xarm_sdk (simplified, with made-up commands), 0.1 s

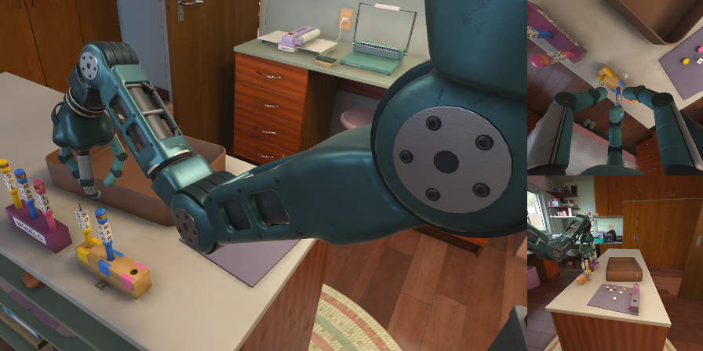R 585 -228 190, 1 0 -100, -100 3 -1, 28, tips 0 -22 152, 19 11 152, -20 11 152. Base. Camera 158 244 614, 20 -80 -56, -96 -28 6
arm.set_servo_cartesian([584.8, -227.6, 189.7, -179.5, 0.0, -91.7])
arm.set_gripper_position(161)
arm.move_thumb(0.0, -22.4, 152.0)
arm.move_index(19.1, 11.0, 151.9)
arm.move_middle(-19.6, 11.3, 152.4)
base.move(0.0, 0.0, 0.0)

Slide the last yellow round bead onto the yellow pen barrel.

arm.set_servo_cartesian([548.3, -269.1, 184.7, -180.0, 0.0, -99.6])
arm.set_gripper_position(162)
arm.move_thumb(0.0, -22.5, 152.0)
arm.move_index(19.0, 10.6, 151.9)
arm.move_middle(-19.6, 11.5, 152.3)
